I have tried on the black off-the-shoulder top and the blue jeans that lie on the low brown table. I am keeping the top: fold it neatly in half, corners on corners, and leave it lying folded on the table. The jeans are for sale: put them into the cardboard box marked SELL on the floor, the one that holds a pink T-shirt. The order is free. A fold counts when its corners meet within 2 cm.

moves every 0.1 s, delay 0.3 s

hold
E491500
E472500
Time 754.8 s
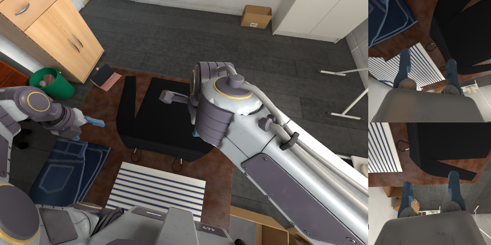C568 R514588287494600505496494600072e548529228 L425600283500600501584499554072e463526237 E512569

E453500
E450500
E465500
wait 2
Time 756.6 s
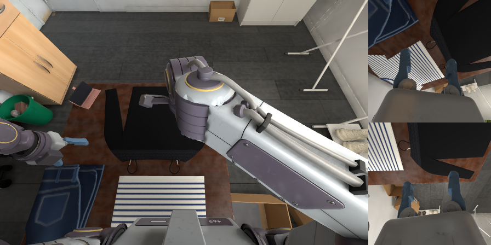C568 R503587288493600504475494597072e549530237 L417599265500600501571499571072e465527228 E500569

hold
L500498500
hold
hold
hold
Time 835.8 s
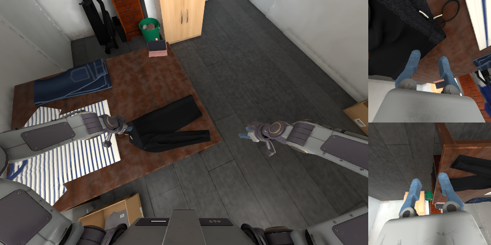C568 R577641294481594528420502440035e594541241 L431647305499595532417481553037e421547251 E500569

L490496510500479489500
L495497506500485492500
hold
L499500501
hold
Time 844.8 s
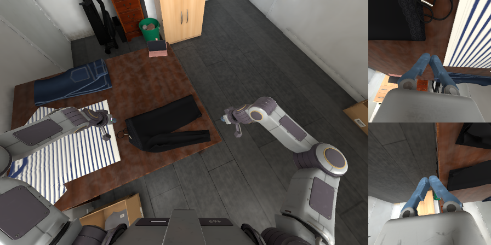C568 R559654317484594531411500454000e602593258 L411651313497594534400500492000e410557251 E500569

R463514466499502501500 L544518467500504500500e503501503
R462517465e490505507 L546520465500504500500
R464524467499502500500 L544526467500505499500
R469531472 L539533471500505499500
R478536480500502500500 L528538479500505499500
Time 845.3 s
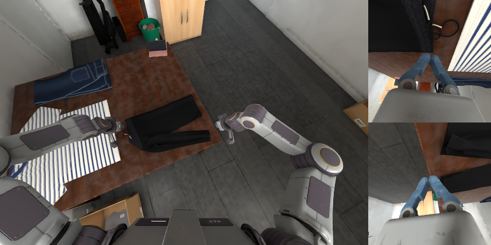C568 R549657309485594531410500455000e601595258 L422656305498594534400500496000e411556251 E500569

R487536488 L517539487500504500500
R494531494 L509533493500503500500
R498523497 L503525497
R500514496 L498515502
R502507493 L493507506
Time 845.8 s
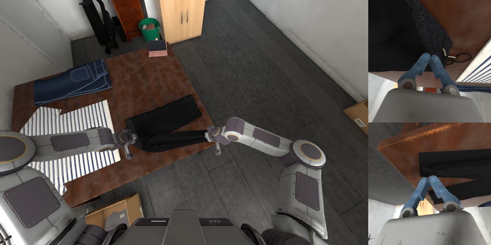C568 R538669299486594531409500458000e595600261 L436668294500594535400500502000e415563258 E500569

R502503490 L490503509
R503501489e506503495 L489501510
R502500488e506504495 L489500510
R502500488 L488500510
R502500488 L488500510
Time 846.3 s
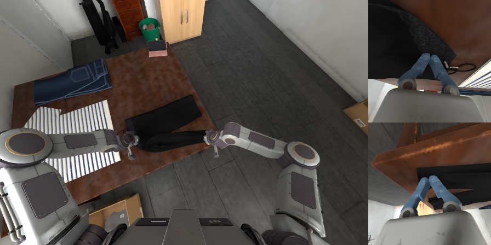C568 R538675296486594531409500458000e595603260 L436675295501594535400500503000e416568260 E500569

R502501488 L488500510
R502500489 L489500510
R502500490 L489500510
R502500493
L495500504
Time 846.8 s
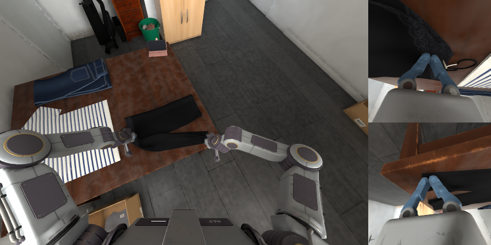C568 R539675292486594531409500458000e598603258 L431675299501594534400500503000e414568260 E500569

R500500498
hold
hold
hold
hold
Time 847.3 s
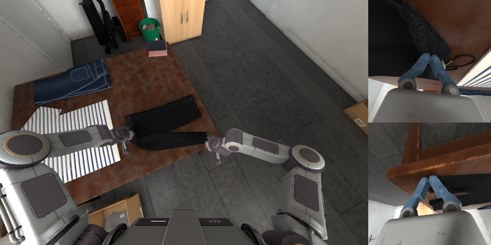C568 R539675289486594531409500458000e599604258 L428675302501594535400500503000e414569259 E500569

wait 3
R500491500 L500496500500501500500
R500481502499501500500 L500492500
R498467509 L499484501
R495458518 L498478502
R489463535e483473517 L495473503
R483475551 L492472504
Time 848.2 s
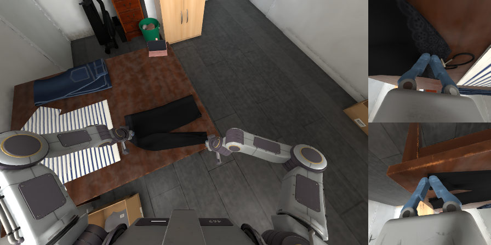C568 R539671289486594531409500458000e599602258 L428673302501594534400500504000e414568259 E500569

R479487563 L488472505499500500500
R477494568 L485474507
R477497570501500500500 L482476509
R478500569 L479479510
R478507567 L477481510
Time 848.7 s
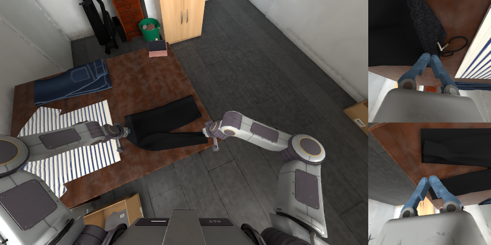C568 R534661306486594530409500459000e591594264 L426663303501594534400500504000e412561255 E500569

R480515562 L476482510
R485525547 L478484510
R490534530 L480486509
R496534515 L485490507
R499529506 L489493504
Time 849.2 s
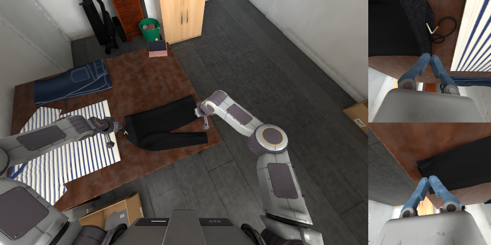C568 R525664332486595529409499459000e568592272 L417655307502594534400500504000e410556250 E500569

R503520499 L494496502
R506511494 L497497502
R509505490
R511501487
R511500486
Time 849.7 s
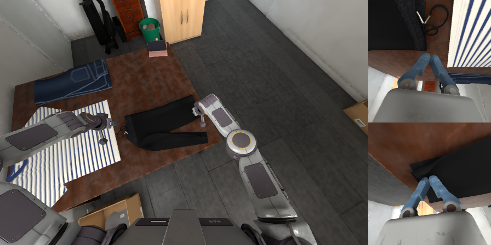C568 R524675336486594530409499459000e551600270 L412652309502594534400500504000e409555249 E500569

R510500486
R508493489
R506484493
R510471495e522487500
R516461494
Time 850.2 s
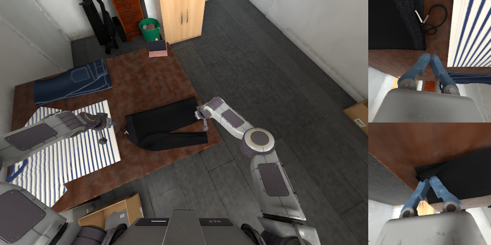C568 R528675332486594531409500459000e564599271 L412651309502594534400500504000e409555249 E500569

R530461489
R544466484
R554474479
R558480477
R555484478
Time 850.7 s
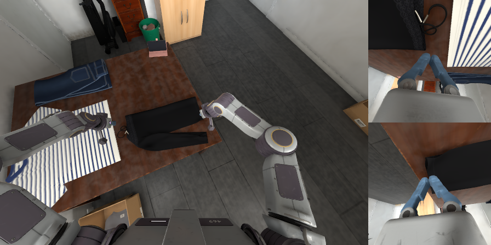C568 R534663328486594531409500459000e575594271 L412651309502594534400500504000e409555249 E500569

R549487481
R538490485
R527493489e522499484
R516496493
hold
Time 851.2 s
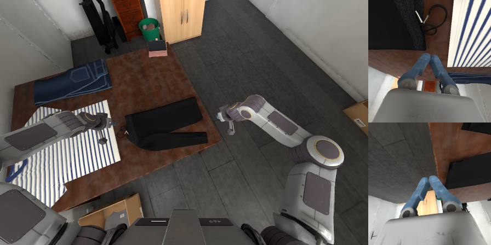C568 R555655320486594531409500459000e596588262 L412651309502594534400500504000e409555249 E500569

R504499499
hold
hold
R500500500
R498500499
